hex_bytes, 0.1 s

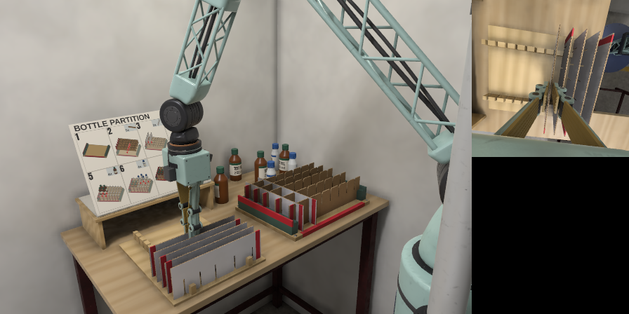R -143 520 928, 0 100 0, 61 0 -79, 12. Camera 620, -1 31 95, 100 4 0

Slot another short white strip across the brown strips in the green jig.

8007FF800800800800FFF
